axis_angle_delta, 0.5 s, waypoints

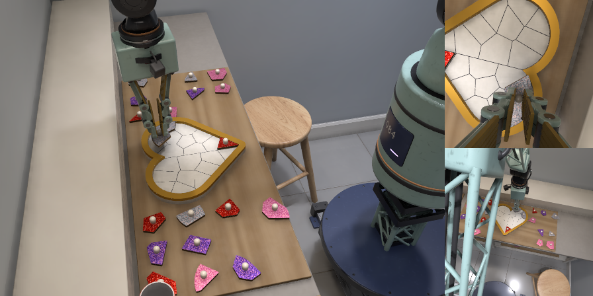R 755 -55 90, -2 2 -100, 99 10 -2, 12. Base. Camera 772 752 783, -15 -70 -70, -98 22 -1

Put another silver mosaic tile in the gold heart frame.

position: 0.8 -1.3 -0.8; rotation: -0.85 -0.53 -0.01 1.3; gripper: 0.0
base: 0.0 0.0 0.0
